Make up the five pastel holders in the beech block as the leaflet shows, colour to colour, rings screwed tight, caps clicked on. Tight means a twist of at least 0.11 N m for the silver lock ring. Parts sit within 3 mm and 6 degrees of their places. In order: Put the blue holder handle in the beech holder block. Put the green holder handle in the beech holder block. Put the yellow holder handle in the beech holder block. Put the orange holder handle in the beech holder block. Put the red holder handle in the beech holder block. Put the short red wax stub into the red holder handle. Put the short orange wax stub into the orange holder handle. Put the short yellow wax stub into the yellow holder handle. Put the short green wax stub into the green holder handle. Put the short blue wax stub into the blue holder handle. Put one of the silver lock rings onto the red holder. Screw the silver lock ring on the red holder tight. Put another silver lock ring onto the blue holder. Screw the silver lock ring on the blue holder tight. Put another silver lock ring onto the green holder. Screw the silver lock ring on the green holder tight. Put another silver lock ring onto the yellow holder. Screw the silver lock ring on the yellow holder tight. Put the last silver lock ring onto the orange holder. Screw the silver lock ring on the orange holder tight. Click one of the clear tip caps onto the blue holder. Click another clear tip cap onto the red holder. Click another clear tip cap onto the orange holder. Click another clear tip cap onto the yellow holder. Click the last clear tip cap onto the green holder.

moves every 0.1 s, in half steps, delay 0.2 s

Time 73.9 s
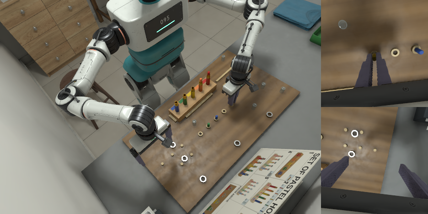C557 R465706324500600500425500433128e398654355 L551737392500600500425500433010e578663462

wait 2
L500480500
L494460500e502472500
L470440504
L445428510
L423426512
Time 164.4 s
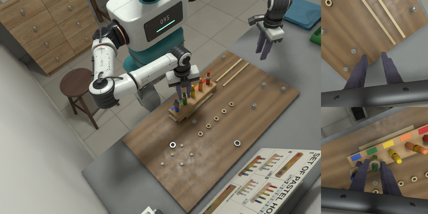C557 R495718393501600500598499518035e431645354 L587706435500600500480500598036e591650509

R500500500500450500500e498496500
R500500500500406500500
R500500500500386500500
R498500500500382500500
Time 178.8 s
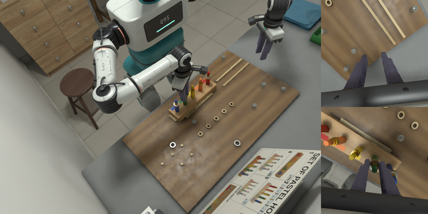C557 R496718393500600500441500419025e432651353 L587706435500600500480500598036e591650509

R500500500500608500500
R500502500502608500500
R500502500502608500500
R500502500500610500500e500494500
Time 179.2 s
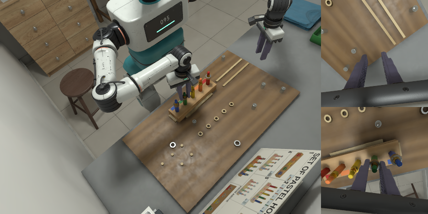C557 R496718393500600500402500478025e432650353 L587706435500600500480500598036e591650509

R500502500500610500500
R498502500500608500500
R498502500500608500500e498492500
R500502500500608500500
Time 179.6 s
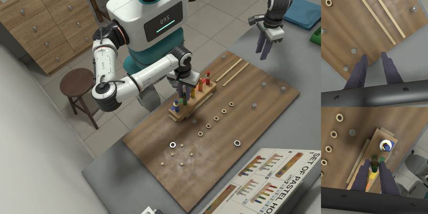C557 R496718393500600500418500557025e432649353 L587706434500600500480500598036e591650509

R500502500502608500500
R500502500502608500500
R498502500500608500500e500488502
R500502500500610500500
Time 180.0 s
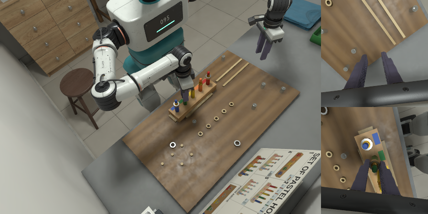C557 R496718393500600500495500600025e432648354 L587706435500600500480500598036e591650509

R500502500500610500500
R500502500500608500500
R500502500500606500500
R500502500500596500500
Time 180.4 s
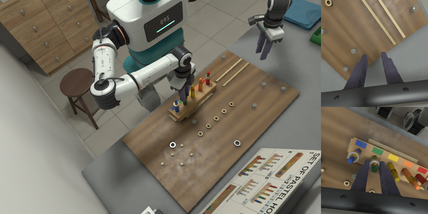C557 R496718393500600500563500578025e432646354 L587706435500600500480500598036e591650509

R500502500500582500500
R500502500500566500500e498490500
R500502500500552500500
R500502500500546500500
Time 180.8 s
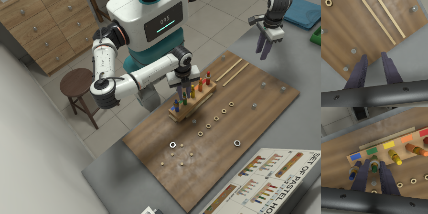C557 R496718393500600500599500511025e432644354 L587706435500600500480500598036e591650509

R500502500500544500500
R500502500500544500500
R500502500500544500500
R500502500500536500500
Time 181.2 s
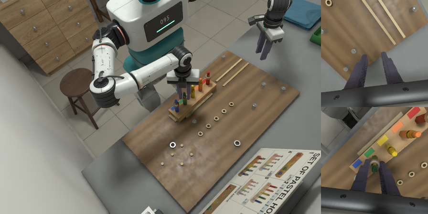C557 R496718393500600500598500480025e432644354 L587706435500600500480500598036e591650509

R500502500500524500500
R500500500500514500500
hold
hold
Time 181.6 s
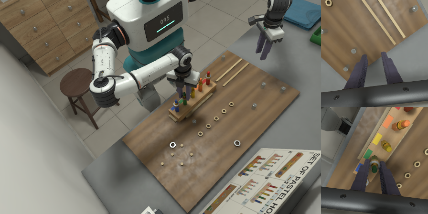C557 R496719393500600500590500457026e432643354 L587706435500600500480500598036e591650509

R500500500500502500510
hold
hold
hold
